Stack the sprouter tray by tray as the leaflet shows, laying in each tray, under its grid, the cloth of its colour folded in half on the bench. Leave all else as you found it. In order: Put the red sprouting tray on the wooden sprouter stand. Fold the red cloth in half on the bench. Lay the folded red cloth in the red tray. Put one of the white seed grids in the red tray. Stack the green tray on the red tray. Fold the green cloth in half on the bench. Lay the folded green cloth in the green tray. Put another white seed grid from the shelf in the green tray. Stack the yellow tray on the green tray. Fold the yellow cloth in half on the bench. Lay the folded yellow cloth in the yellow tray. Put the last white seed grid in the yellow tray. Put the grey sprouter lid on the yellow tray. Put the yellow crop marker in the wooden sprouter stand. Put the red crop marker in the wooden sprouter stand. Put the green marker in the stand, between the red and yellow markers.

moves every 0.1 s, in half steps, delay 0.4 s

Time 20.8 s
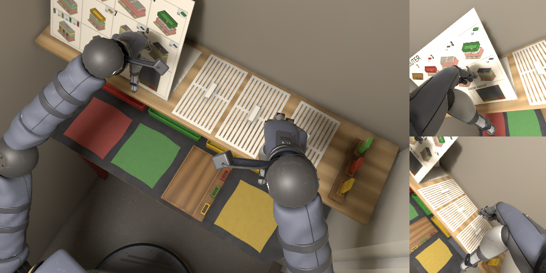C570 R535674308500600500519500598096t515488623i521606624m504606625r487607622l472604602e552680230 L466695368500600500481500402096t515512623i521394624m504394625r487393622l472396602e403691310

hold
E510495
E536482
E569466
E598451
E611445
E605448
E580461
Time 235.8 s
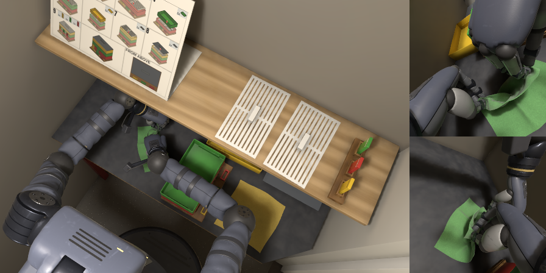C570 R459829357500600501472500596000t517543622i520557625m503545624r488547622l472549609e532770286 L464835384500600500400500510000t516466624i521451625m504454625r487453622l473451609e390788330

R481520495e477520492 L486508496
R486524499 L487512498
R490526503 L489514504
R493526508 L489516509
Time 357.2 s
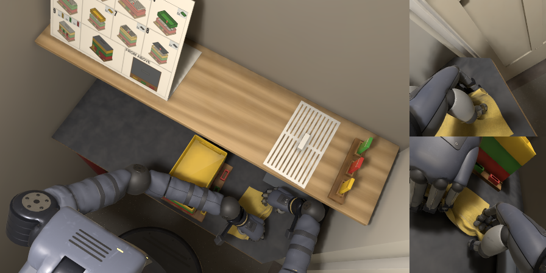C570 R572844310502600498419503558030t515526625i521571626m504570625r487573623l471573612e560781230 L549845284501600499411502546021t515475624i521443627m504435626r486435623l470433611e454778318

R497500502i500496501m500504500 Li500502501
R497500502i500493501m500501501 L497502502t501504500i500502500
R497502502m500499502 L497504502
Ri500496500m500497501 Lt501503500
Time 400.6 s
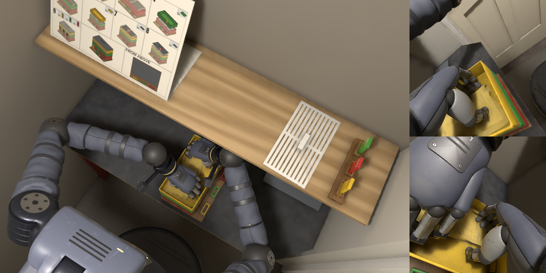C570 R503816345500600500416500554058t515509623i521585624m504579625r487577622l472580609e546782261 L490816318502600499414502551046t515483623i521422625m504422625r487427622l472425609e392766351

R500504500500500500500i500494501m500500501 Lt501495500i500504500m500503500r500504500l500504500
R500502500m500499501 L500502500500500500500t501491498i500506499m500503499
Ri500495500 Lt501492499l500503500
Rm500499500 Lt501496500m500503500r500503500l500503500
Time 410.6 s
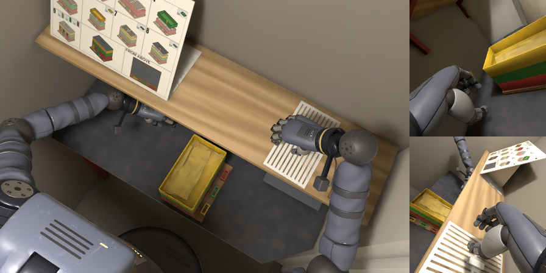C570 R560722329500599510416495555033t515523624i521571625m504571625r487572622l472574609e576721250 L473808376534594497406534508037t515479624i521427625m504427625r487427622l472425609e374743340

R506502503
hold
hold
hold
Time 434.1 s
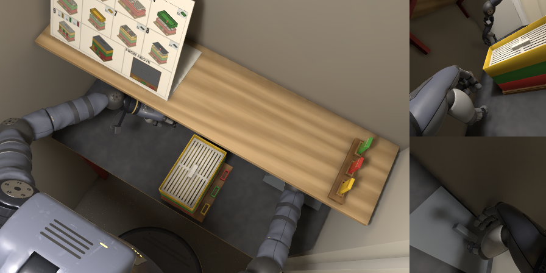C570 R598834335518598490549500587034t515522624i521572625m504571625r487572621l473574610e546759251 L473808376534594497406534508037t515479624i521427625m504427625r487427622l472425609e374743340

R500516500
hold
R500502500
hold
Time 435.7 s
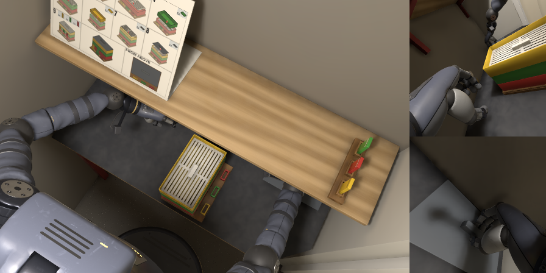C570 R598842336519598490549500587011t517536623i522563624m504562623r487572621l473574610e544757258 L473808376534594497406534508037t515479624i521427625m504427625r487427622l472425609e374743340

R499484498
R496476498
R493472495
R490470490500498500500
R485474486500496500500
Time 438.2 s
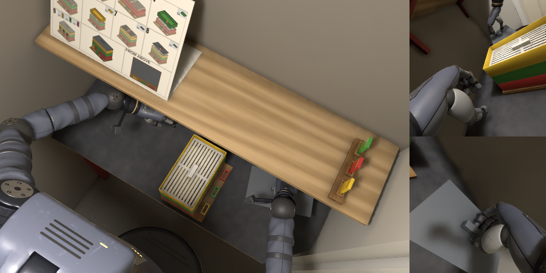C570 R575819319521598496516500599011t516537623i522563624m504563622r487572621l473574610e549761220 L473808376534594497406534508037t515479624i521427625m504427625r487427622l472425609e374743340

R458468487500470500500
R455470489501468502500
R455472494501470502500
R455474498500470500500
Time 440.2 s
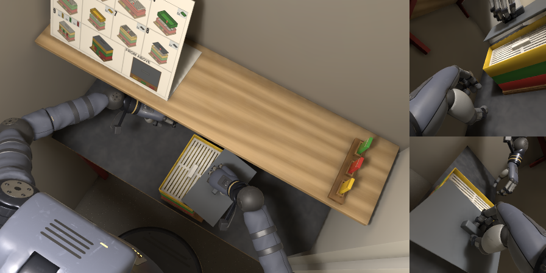C570 R519798320513598517419500559011t516537623i522563624m504563622r487572621l473574610e561751224 L473808376534594497406534508037t515479624i521427625m504427625r487427622l472425609e374743340

R451508535500498500500
R466506525
R482502513
hold
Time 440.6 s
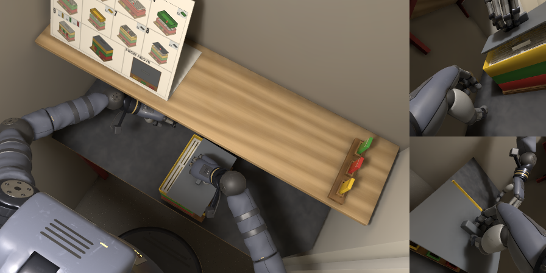C570 R506799328510598518413500549011t516537623i522563624m504563622r487572621l473574610e555756238 L473808376534594497406534508037t515479624i521427625m504427625r487427622l472425609e374743340

hold
hold
R501504502500498500500
R500508504497496499500
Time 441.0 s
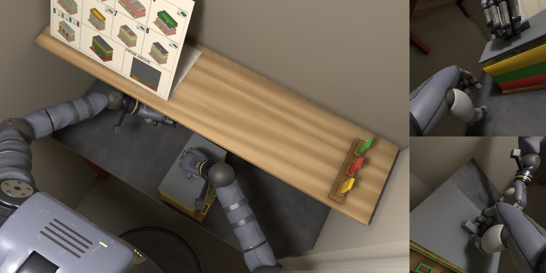C570 R498800334510598517412501548011t516537623i522563624m504563622r487572621l473574610e549758245 L473808376534594497406534508037t515479624i521427625m504427625r487427622l472425609e374743340

R500510504496498498500
R501510502
R500508500
R499502498
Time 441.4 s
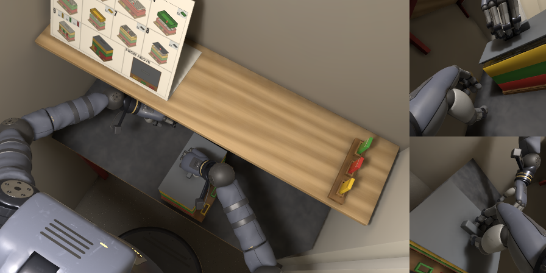C570 R498801334510598517412501547011t516537623i522563624m504563622r487572621l473574610e549758245 L473808376534594497406534508037t515479624i521427625m504427625r487427622l472425609e374743340

hold
hold
hold
R500502500
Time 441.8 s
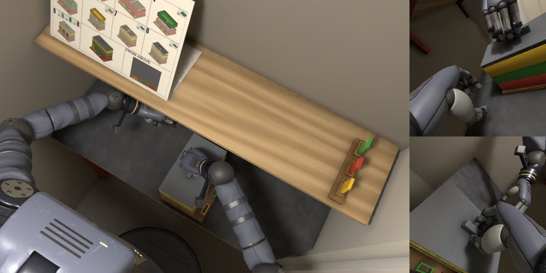C570 R498803334511598516412502547011t516537623i522563624m504563622r487572621l473574610e549758246 L473808376534594497406534508037t515479624i521427625m504427625r487427622l472425609e374743340

R500504500
R499504498
R499504498
R500506500
R500506500
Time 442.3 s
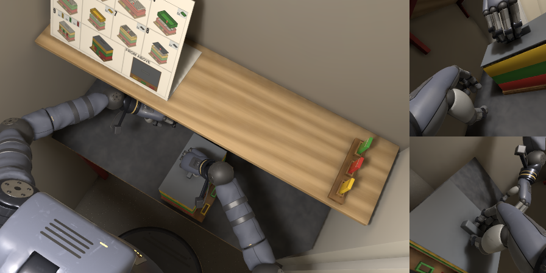C570 R498804334511598516412502547011t516537623i522563624m504563622r487572621l473574610e549758246 L473808376534594497406534508037t515479624i521427625m504427625r487427622l472425609e374743340

R500504500
R501506497
R501508497
R501510497
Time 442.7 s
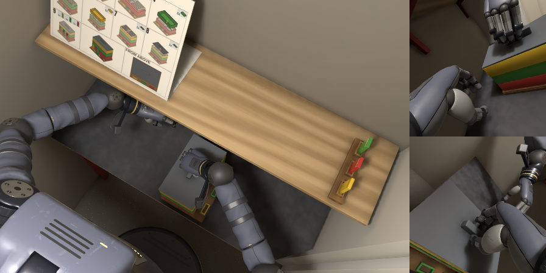C570 R498805334511598516412502547011t516537623i522563624m504563622r487572621l473574610e548759246 L473808376534594497406534508037t515479624i521427625m504427625r487427622l472425609e374743340

hold
R502498499
hold
hold
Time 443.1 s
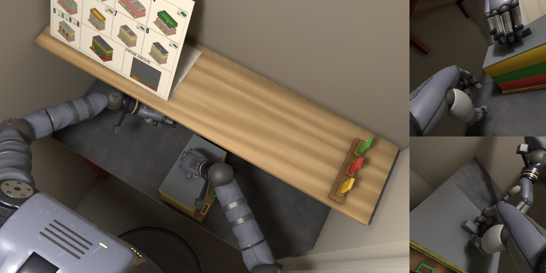C570 R498805334511598517412502547011t516537623i522563624m504562622r487572621l473574610e548759246 L473808376534594497406534508037t515479624i521427625m504427625r487427622l472425609e374743340

R500500500
hold
hold
Rt500508498i500496499m500496499
Rt499500500i500499500m500499500
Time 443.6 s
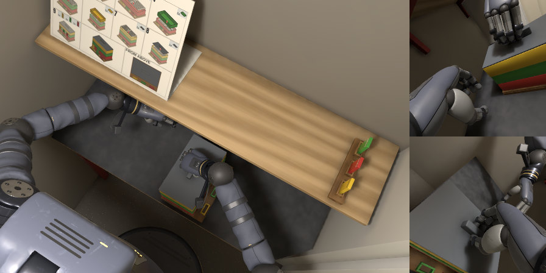C570 R498805334511598516412502547011t516537623i522563624m504563622r487572621l473574610e548759246 L473808376534594497406534508037t515479624i521427625m504427625r487427622l472425609e374743340

Rt500499500i500502500m500501500r500502500l500502500
Rt500498500i500503500m500503500r500503500l500503500
Rt500497500i500504500m500504500r500505500l500505500
Rt500490500i500506501m500507501r500504500l500505500
Rt500490501m500506502r500501500l500501500
Rt499491500i499503501m500503502r500498500l500497500
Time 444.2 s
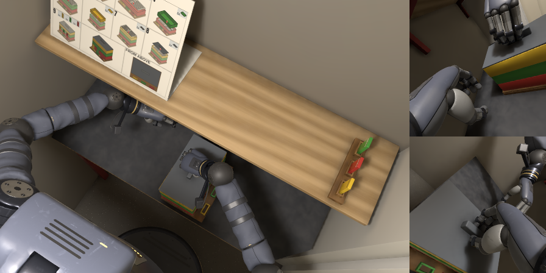C570 R498805334511598516412502547014t516535624i522564624m504563623r487572621l473574610e548759246 L473808376534594497406534508037t515479624i521427625m504427625r487427622l472425609e374743340

Rt499495500i499503501r500495500l500495500
R500502500m500500501
Ri499503501
hold
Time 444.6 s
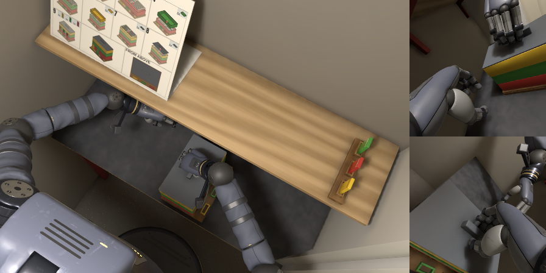C570 R498805334511598516412502547027t516527624i522569624m503570623r487577621l472579610e548759246 L473808376534594497406534508037t515479624i521427625m504427625r487427622l472425609e374743340

R500494500 L498500497
R502478499501502502500 L495502491499496498500
R504462495505506504500 L489504481501494497500
R509454488507512508500i501499499 L483506471500492496500
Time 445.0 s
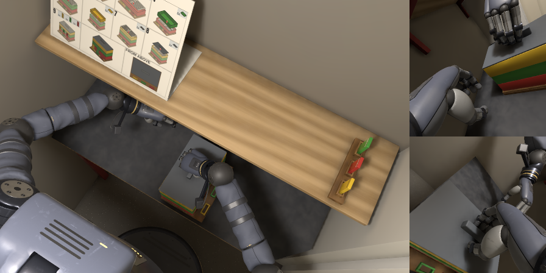C570 R498805334511598516412502547033t515523624i521571625m503571625r487572621l472574610e548759246 L473808376534594497406534508037t515479624i521427625m504427625r487427622l472425609e374743340

R521458476506520510500 L483508466500492496500
R538468466504526511500 L487510466500492496500
R549478460502530511500 L490510471500494496500
R554482462502530511500 L492508474500494496500
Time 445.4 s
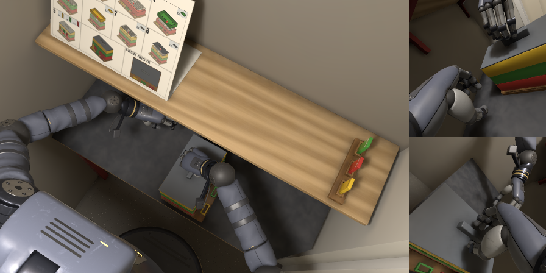C570 R499799333509598518413499550034t515523624i520573626m503571625r487572621l472574610e550758245 L471809374535594498407535506037t515479624i521427625m504427625r487427622l472425609e372743339

R553484467502530508500 L492506479
R550484471502530508500 L493506481501498497500
R548486472500532507500 L495506484499498498500
R549488474500532507500 L495506484500496500500
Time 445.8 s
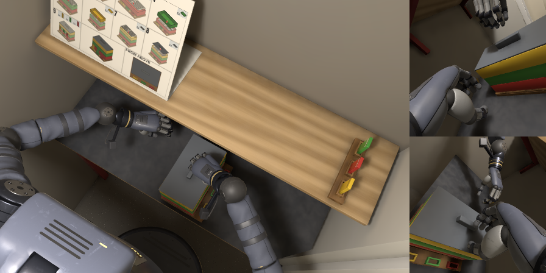C570 R507793326505598519425491566034t515523624i521572625m503571625r487572621l472574610e554757233 L468811367539592499408539500037t515479624i521427625m504427625r487427622l472425609e366744334

R548488475500530507500 L497504488
R549488476501530509500 L496504489499498498500
R545492481501528506500 L498502492499498498500
R536496486500522504500
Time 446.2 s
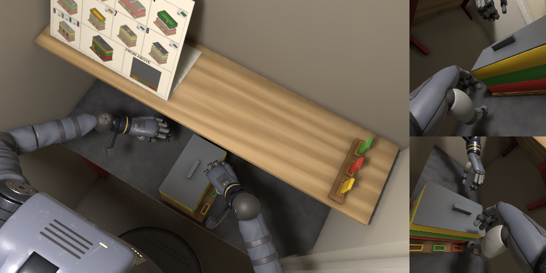C570 R518789320504598519443486581034t515523624i521572625m503571625r487572621l472574610e557755219 L467812363540592500408540498037t515479624i521427625m504427625r487427622l472425609e363745331

R523498491499514503500 L499500498
hold
hold
hold
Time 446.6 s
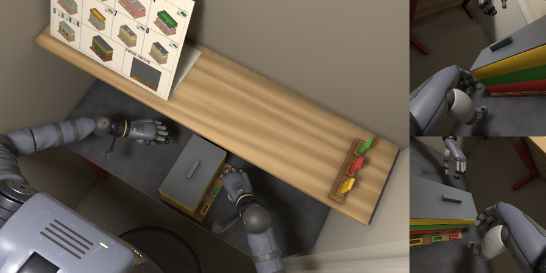C570 R528787315502598519462483591034t515523624i521572625m503571625r487572621l472574610e558752209 L467813361540591501409540497037t515479624i521427625m504427625r487427622l472425609e362745330

B496500500
B484500500
B469500500
B461500500
B465500500
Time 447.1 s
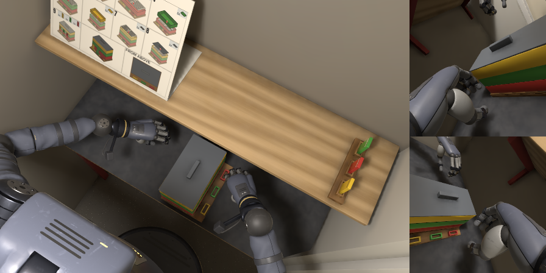C570 R530787315502598519466483593034t515523624i521572625m503571625r487572621l472574610e558751207 L467813361540591501409540497037t515479624i521427625m504427625r487427622l472425609e361745330

B478500500
hold
hold
hold
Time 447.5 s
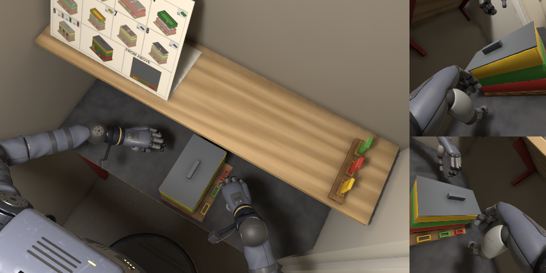C570 R525787306502598518466483593034t515523624i521572625m503571625r487572621l472574610e553751198 L461813352540592501409540496037t515479624i521427625m504427625r487427622l472425609e356745320

hold
L497494490502500499500
hold
L501502502
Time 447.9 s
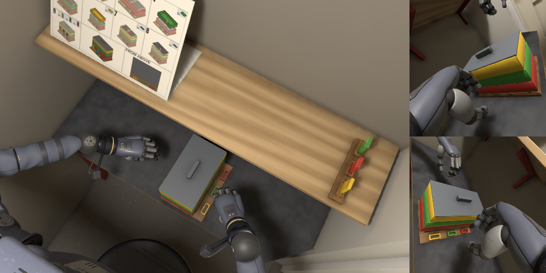C570 R522787300502598519466483592034t515523624i521572625m503571625r487572621l472574610e550751193 L458813347540591501409540497037t515479624i521427625m504427625r487427622l472425609e353745315

hold
hold
hold
R498494497 L498494497
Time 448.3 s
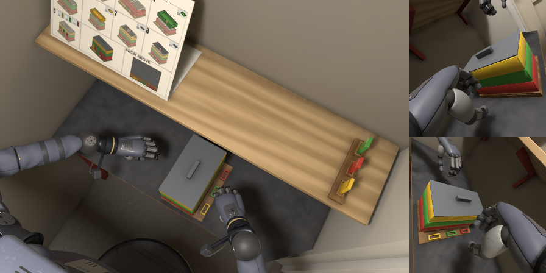C570 R521787300502598519466483592034t515523624i521572625m503571625r487572621l472574610e550751193 L458812346541591502409541497037t515479624i521427625m504427625r487427622l472425609e353745315

R499484498e500484500 L499484498e500484500
R501468502e500466500 L501468502e502468499
R501454502e500456500 L501454502e500456500
R500446500e503454501 L500448500e496450505
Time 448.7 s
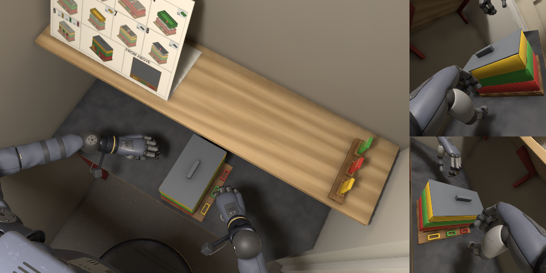C570 R522787301502598519466483593034t515523624i521572625m503571625r487572621l472574610e550751193 L458813347541591501409541497037t515479624i521427625m504427625r487427622l472425609e353745315

R499448498e503456501 L499448498e496452505
R500458500e500458500 L500456500e498458501
R500462500e500460500 L500460500e500460500
R500462500e500460500 L500460500e500460500
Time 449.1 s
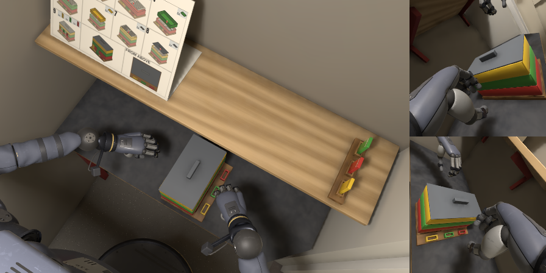C570 R522781301502598519466483593034t515523624i521572625m503571625r487572621l472574610e550746193 L459806347541591501409541497037t515479624i521427625m504427625r487427622l472425609e353739315

R500462500e499460498 L500462500e502462499
R500470500e496462498 L500472500e506468494
Re496476498 L499486498e506482494
hold
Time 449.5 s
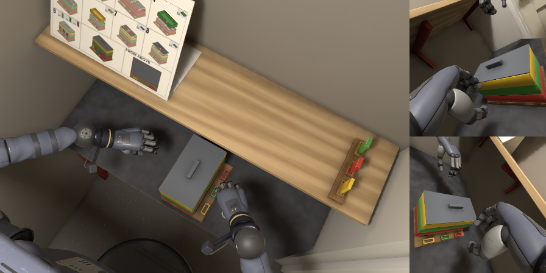C570 R522771300502598519466483592034t515523624i521572625m503571625r487572621l472574610e550736193 L458796347541591502409541497037t515479624i521427625m504427625r487427622l472425609e353729316

R500500500
hold
hold
hold
